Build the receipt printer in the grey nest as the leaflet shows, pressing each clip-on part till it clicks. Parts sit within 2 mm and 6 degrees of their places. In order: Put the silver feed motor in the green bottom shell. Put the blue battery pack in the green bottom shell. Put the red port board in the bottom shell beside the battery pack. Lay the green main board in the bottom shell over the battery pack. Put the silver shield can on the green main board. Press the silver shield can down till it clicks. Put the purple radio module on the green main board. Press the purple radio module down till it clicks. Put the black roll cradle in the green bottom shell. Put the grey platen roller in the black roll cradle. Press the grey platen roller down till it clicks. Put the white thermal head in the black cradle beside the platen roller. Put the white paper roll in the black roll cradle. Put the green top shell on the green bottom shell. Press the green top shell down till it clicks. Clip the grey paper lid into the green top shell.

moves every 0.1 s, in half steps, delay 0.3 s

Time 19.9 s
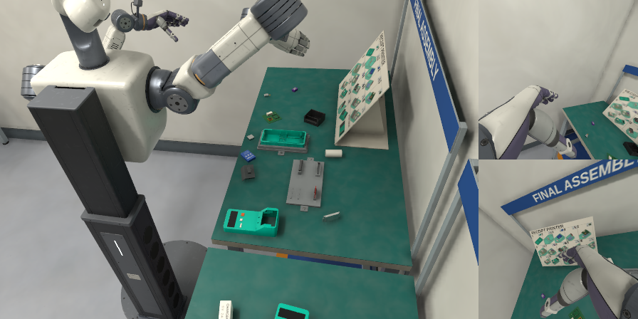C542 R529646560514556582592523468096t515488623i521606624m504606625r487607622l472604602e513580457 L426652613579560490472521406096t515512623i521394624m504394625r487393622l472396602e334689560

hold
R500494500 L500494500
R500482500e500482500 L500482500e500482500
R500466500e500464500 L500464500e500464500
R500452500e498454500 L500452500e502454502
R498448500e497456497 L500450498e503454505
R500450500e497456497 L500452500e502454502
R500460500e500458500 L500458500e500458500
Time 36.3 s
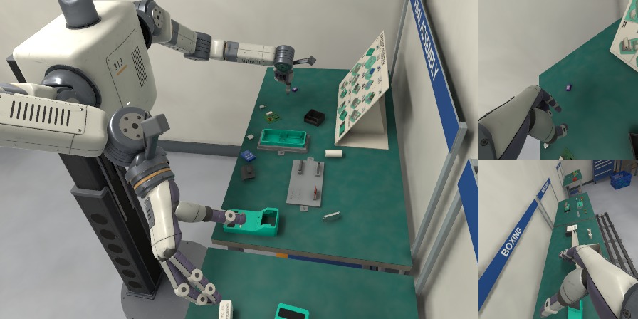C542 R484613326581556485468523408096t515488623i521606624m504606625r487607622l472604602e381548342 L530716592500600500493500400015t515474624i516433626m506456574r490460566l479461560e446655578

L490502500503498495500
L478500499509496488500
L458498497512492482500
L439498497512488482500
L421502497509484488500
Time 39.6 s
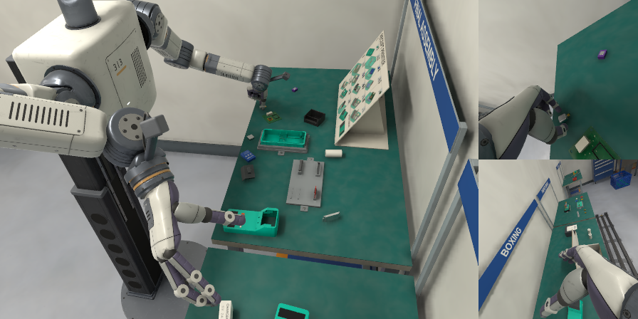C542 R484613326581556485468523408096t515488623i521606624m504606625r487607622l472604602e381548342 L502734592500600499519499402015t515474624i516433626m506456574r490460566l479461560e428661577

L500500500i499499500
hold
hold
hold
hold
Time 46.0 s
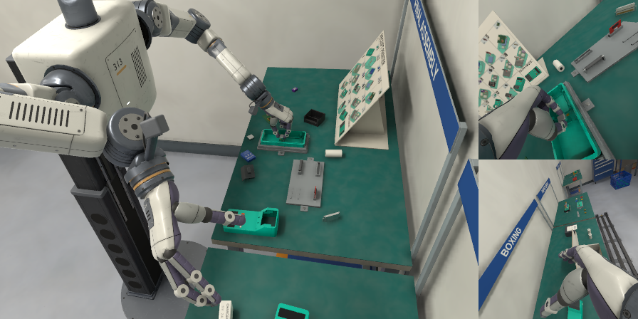C542 R484613326581556485468523408096t515488623i521606624m504606625r487607622l472604602e381548342 L519729532499600500402499521004t516468624i517442626m506455563r490458556l478458551e444640588

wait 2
L498502502498496498500
L498504502499494496500
L498506502
L500506500
L500508500
L500508500
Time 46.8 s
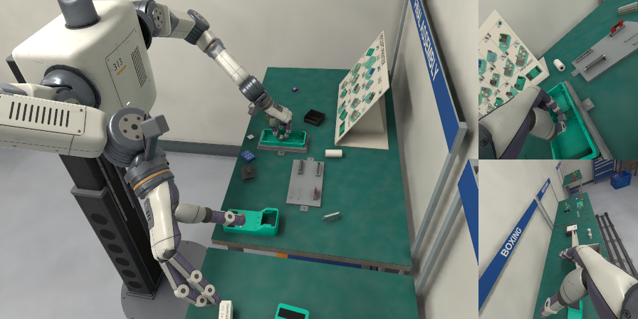C542 R484613326581556485468523408096t515488623i521606624m504606625r487607622l472604602e381548342 L518730532501600500402501519004t516468624i517442626m506455563r490458556l478458551e443641588

L500508500
L500508500
hold
hold
Lt501494498i500505498
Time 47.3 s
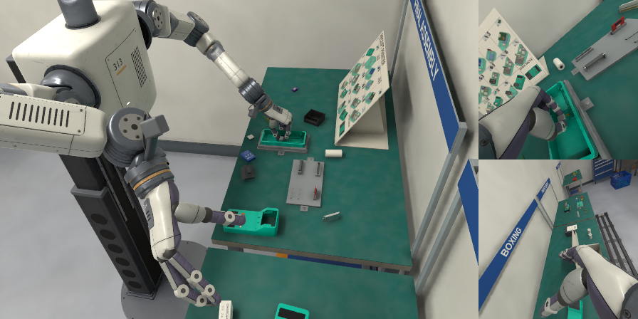C542 R484613326581556485468523408096t515488623i521606624m504606625r487607622l472604602e381548342 L518732532501600500402501518004t516468624i517442626m506455563r490458556l478458551e442643587

Lt500498500i500502500
Lt500501500i500499500
Lt500503500i500496500
Lt500504500i500495500
Lt500504500
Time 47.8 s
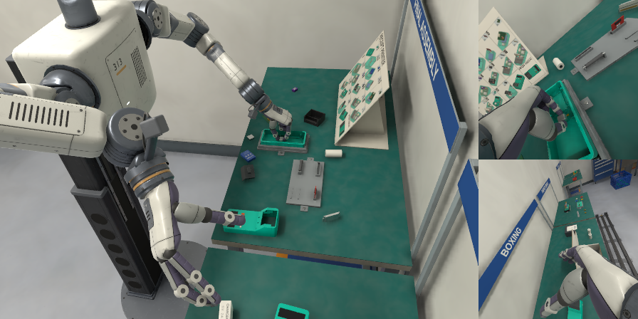C542 R484613326581556485468523408096t515488623i521606624m504606625r487607622l472604602e381548342 L518732532501600500402501519005t516469624i516442626m506455563r490458556l478458551e442643587

Lt500501500i499495501
hold
Li499494501
hold
Li499493501
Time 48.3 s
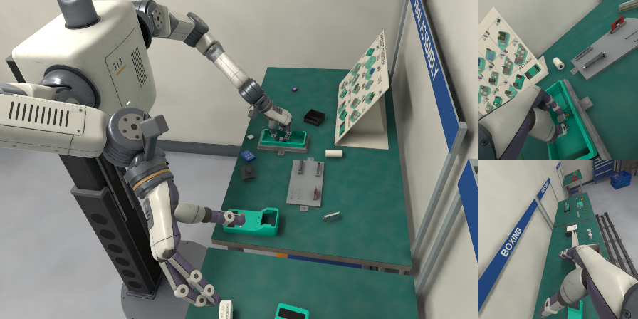C542 R484613326581556485468523408096t515488623i521606624m504606625r487607622l472604602e381548342 L518732532501600500402501519010t516472624i517440625m506455563r490458556l478458551e442643587

L502500500i499493501
Li499492501
hold
L502498500i499492502
L502488500
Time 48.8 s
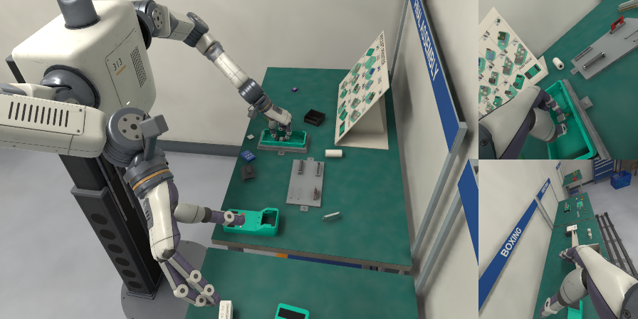C542 R484613326581556485468523408096t515488623i521606624m504606625r487607622l472604602e381548342 L518732532501600500402501519010t516472624i516439625m506455563r490458556l478458551e442643587

L502476498500500498500
L500462498501502494500i500498500m500501503r500501502l500501502
L492454498503508488500t500506500i500496499m500500506r500501504l500501503e494468519
L479460493504514480500t499518500i500485499m500500506r501503505l500502503e483470521
L467472484505522477500t499520500i499483499m500500506r500501506l501502505
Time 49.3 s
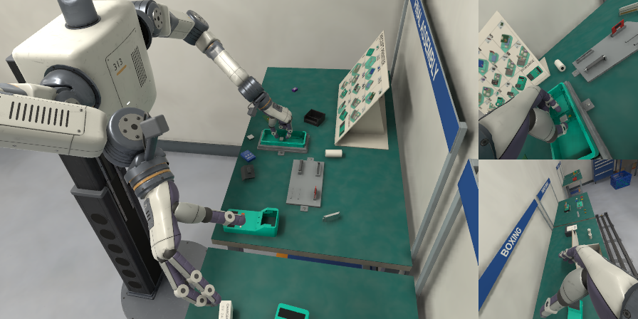C542 R484613326581556485468523408096t515488623i521606624m504606625r487607622l472604602e381548342 L518727532503600500402503519014t516472624i515431626m506455564r490458556l478458551e442640589

L456482478504528480500i500487500m500501505l501501503
L446486474505534487500m500501504r500499503l500499503
L443492471505536495500r500500502l500500502
L441498469506538499500r500500502
L441504471505536503500m500500501r500500502
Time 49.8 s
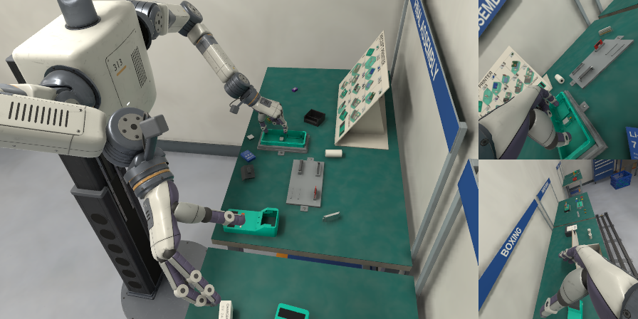C542 R484613326581556485468523408096t515488623i521606624m504606625r487607622l472604602e381548342 L510719528520598502410518540042t515492624i515414626m506456573r490460563l478460557e436633594

L441508471505536505500l501500501
L446514474504536509500l501500501
L450520475503534513500
L462526479502530519500l500501501
L474528486501526525500
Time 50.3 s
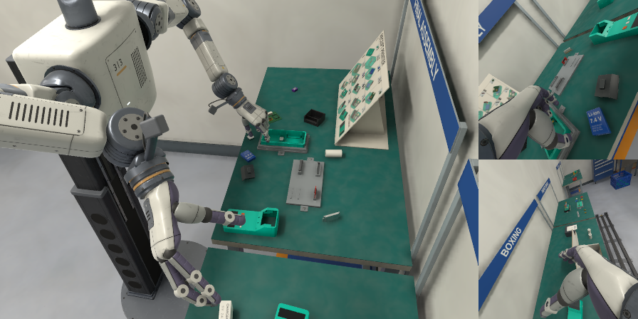C542 R484613326581556485468523408096t515488623i521606624m504606625r487607622l472604602e381548342 L494721519518598500428513569043t515493624i515413626m506457574r490460566l479460559e437628596

L489526493502516521500
L498520498501510515500
L498514498
hold
hold
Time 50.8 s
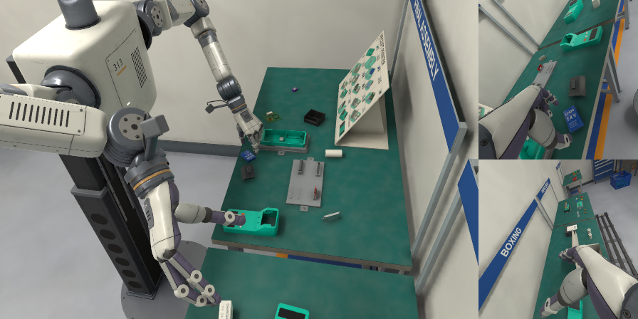C542 R484613326581556485468523408096t515488623i521606624m504606625r487607622l472604602e381548343 L487727516502600500442501581043t515493624i515413626m506457574r490460566l478461560e444627594

hold
L500500500
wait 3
L500504500
L500508500
L500516500
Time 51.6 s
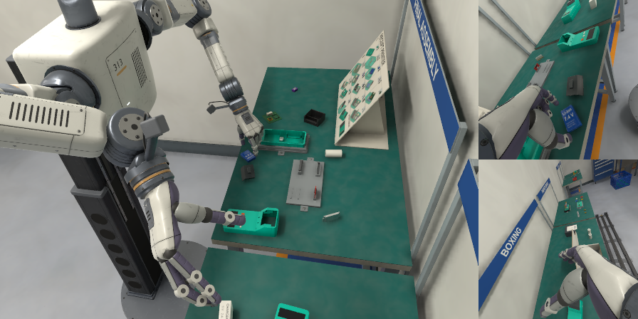C542 R484613326581556485468523408096t515488623i521606624m504606625r487607622l472604602e381548342 L487728516500600500443500582043t515493624i515413626m506457574r490460566l478461560e446627593

L500522500
L500524500
L500522500t500495500i500504500
L500516500i500509500
L500510500
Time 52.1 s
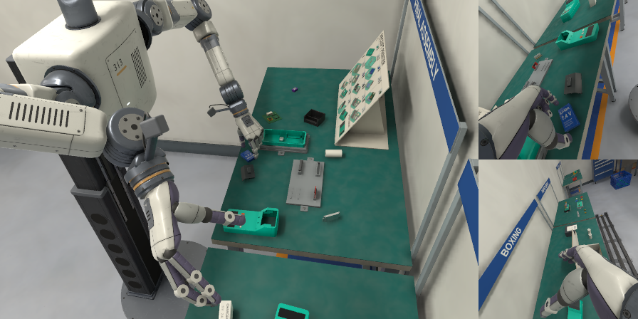C542 R484613326581556485468523408096t515488623i521606624m504606625r487607622l472604602e381548343 L487733516500600500443500582043t515493624i515413626m506457574r490460566l478461560e446631592

L500506500t500496500i500504500
Li500502500
Lt500497500
Lt500499500i500504499
Lt501495500i501509499m500500498r500500498l501499498
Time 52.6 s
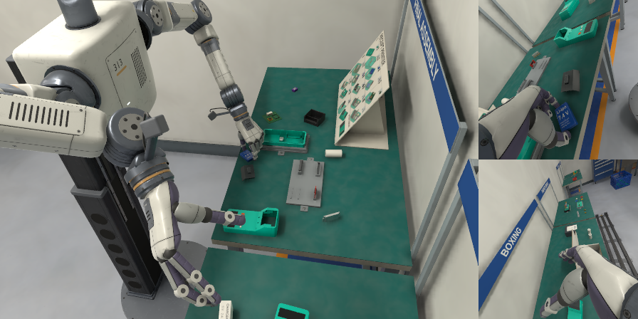C542 R484613326581556485468523408096t515488623i521606624m504606625r487607622l472604602e381548342 L487735516500600500443500582033t515487624i515422626m506457574r490460566l478461560e446633591

Lt501491499i501512498m500500497r500500497
Li501510499m500500497l501500497
Lt501488499i501510499m500500497r500500497l501500497
L500498500m500500497r500500497
L500492500501498496500t500490499m500500497r500500497l500500498
L500482500502496492500t500492499i500509498m500500497r500500497l500500498
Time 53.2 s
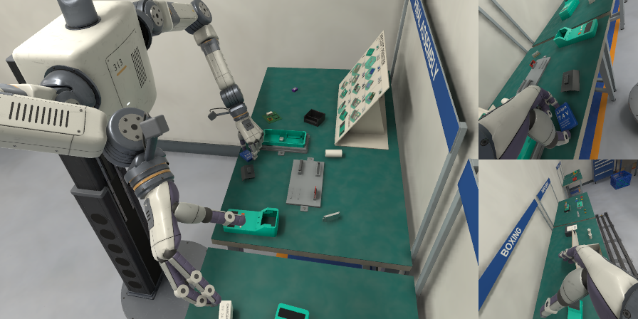C542 R484613326581556485468523408096t515488623i521606624m504606625r487607622l472604602e381548342 L487735516500600500443500582031t515487624i515424625m506456571r490460563l479461557e446633591

L502472502502492482500t500494500i500507499m500500497l500500498
L505464503502486472500t500496500i500505500r500499498l500499498e448504513
L517458508499480469500t501495500i501505500l500499500e446504511
L536454512496476472500t501494499e451506508
L555456518494470480500t500495499i500505499m500500501r500499501e467508503
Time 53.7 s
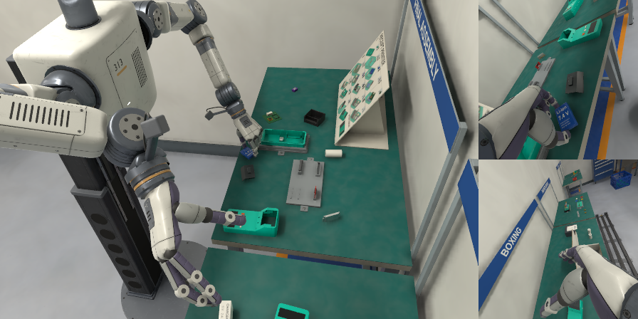C542 R484613326581556485468523408096t515488623i521606624m504606625r487607622l472604602e381548342 L488730516513599502438507578032t515487625i515424625m506456566r490460559l479460553e439633594

L573460522493466486500t500496499i500504499l500500501e484510498
L584468527492466490500t500497500i500503499m500500502r500500502e499514494
L586478529492464492500t500494500i500504499m500500502l500500502e507522489
L586488527495464497500t500490500i501509499m500500501l501500500
L588496528500462500500t500488499i501510499m500499498r499499498l500500498
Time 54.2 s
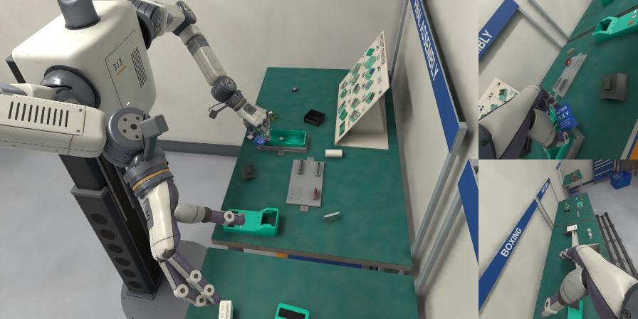C542 R484613326581556485468523408096t515488623i521606624m504606625r487607622l472604602e381548342 L502719521528596502423521560032t515488624i515424625m506456567r490458559l478460554e432634594

L577504521509466506500i501511499m500500497
L562510516518472512500t500490499i501510499m500500497r500499497
L545514508523478515500t501492499i501509499m500500497r500499497l500499498
L530518503527482518500t501494499i501507499m500499499r500500499
L518522500527486516500t501495500i501505500m500500501l501500500
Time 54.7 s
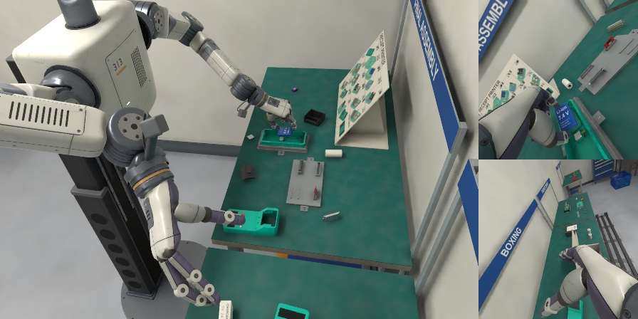C542 R484613326581556485468523408096t515488623i521606624m504606625r487607622l472604602e381548342 L525718529524596515407518531031t514486624i515424625m506456565r490458558l478460553e440645587

L512526501524490513500t500496500i500504500m500500503r500501502l501501502
L506528499515494507500r500501503l501501503
L502524498t500497500m500500503r500501503
L498516500i501504499l500500502
L498508502500500500500t500497500m500501503r500500502l500500502
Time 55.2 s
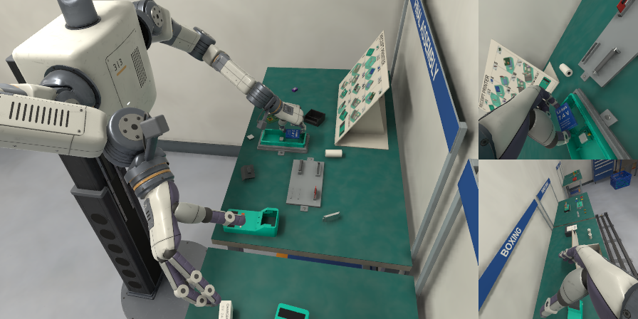C542 R484613326581556485467523408096t515488623i521606624m504606625r487607622l472604602e381548342 L530724530509593535403501522032t515487624i515424626m506456566r490458558l479460553e448653578

Lt500497500i501503500r500500502
L500500500t500493499i500506499
Lt500488499i500510499m500499498r500500499l500500499
Lm500500497r500500497l500499498
Lt500490499m500500497l501499498
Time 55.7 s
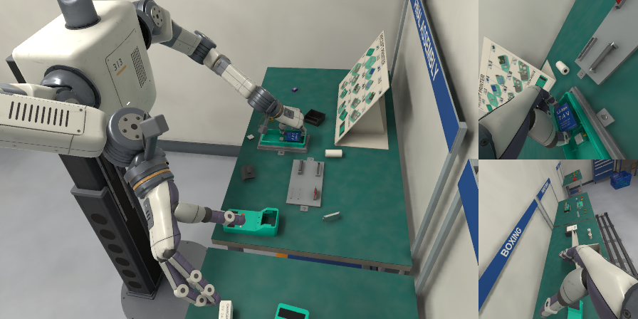C542 R484613326581556485468523408096t515488623i521606624m504606625r487607622l472604602e381548342 L529727530508593537402500522032t515488624i515424626m506457570r490459562l478460556e448655576

Lt500493499i501508499m500500497r500499497l501499498
Lt500495500i501506499
Lt501496500i501505499m500499500r500500499
Lt500496500i500504500m500500502r500500501l500501501
L500502500498502502500m500500503r500501502l500501502
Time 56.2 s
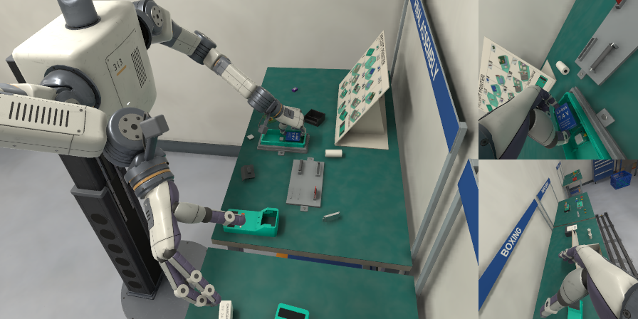C542 R484613326581556485468523408096t515488623i521606624m504606625r487607622l472604602e381548342 L529727530508593537402500522032t514487624i515424626m506456566r490458559l479459553e448655576

L498502500496504501500t501491499i501507499
L500506500t500493499i501507499m500500499
L500510500t500495500i501505499m500500499
L500512498498500500500t500496500
L500510500t500496500i500504500m500500502r500500501
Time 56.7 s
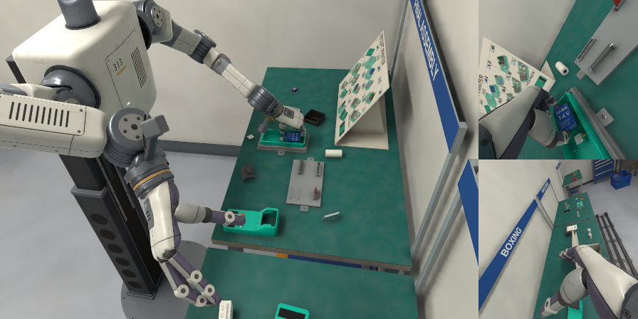C542 R484613326581556485468523408096t515488623i521606624m504606625r487607622l472604602e381548342 L529727530508593535403500523032t515487624i515424626m506456568r490459560l478460555e448655577

L500510500t500493499i500506499
L500510500t501490499i501508499m500500499r500499499l500500499
L500500500t501492500i501507499
Lt503494500i501506499
Lt502494500
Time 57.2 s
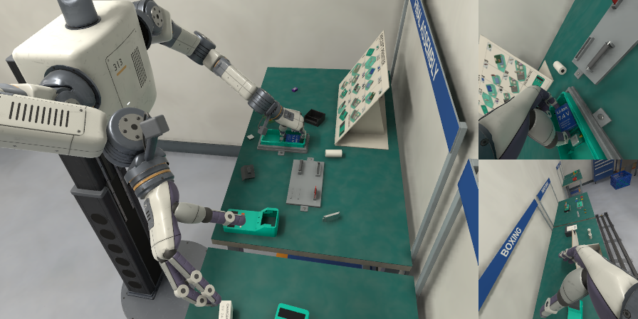C542 R484613326581556485468523408096t515488623i521606624m504606625r487607622l472604602e381548342 L530730530509594534403501524032t513487624i515424626m506456569r490459561l478460555e447656576

hold
hold
hold
Lt500493499
Lt500491499i500508499m500500499r500500499l500499499
